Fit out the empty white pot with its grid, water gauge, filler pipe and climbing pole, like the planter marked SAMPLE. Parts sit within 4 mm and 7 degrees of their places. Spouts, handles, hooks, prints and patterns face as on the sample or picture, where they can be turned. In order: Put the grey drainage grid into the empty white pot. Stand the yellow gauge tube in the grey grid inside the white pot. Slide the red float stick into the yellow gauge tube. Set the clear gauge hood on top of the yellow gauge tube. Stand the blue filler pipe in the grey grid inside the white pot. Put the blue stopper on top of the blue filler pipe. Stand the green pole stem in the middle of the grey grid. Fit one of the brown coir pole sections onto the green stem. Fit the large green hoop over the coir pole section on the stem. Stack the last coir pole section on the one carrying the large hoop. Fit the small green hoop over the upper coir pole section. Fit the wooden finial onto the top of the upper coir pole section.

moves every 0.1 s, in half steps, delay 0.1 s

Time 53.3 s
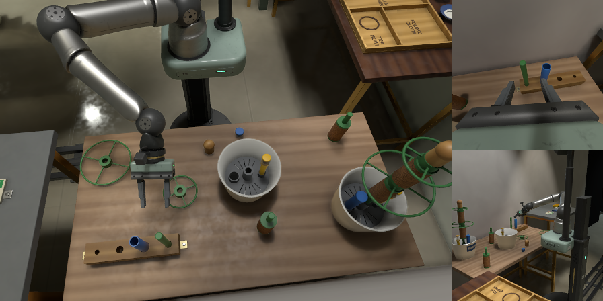C563 R450694301501560420400500499055e387633408

R447532439500520500500e517530468
R467530455500512502500e514528474
R486522474500504502500e510522482
R498512488500502500500
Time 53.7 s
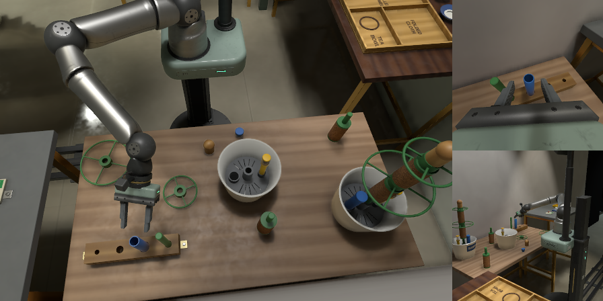C563 R438701288489560421401500514055e390638402

R500504496
hold
hold
R500510494
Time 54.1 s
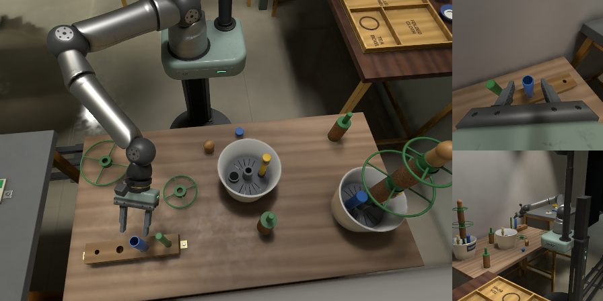C563 R437702287488560421401500515055e391640401

R498520486500500500497
R496532476
R496540472
R496536476500500500493
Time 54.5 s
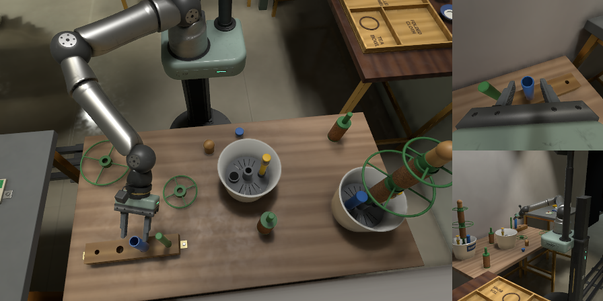C563 R437708283488560421401500515052e392643399

R496524484
R500510492
hold
hold
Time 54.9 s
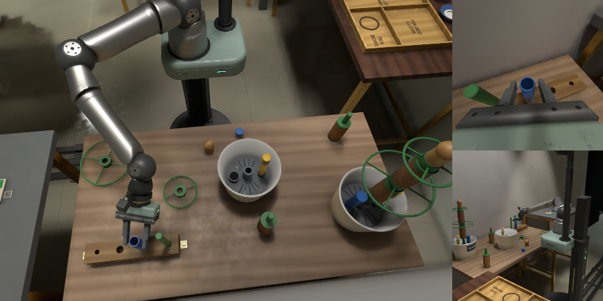C563 R437712280488560421401500515045e395647396

R498500500500500500460
R498500500500500500460
R500500500500500500490
R500500500500500500490
R500500500500500500490
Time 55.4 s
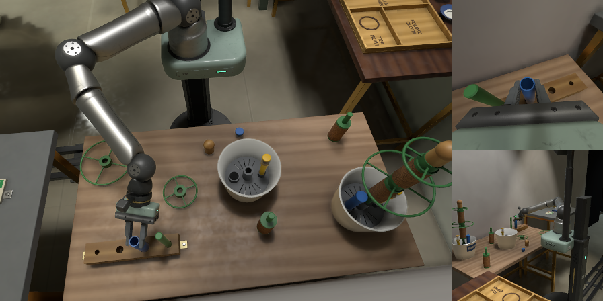C563 R436712280488560421401500515029e394647396

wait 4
R500486500
R500470500
R500452500
R502442502
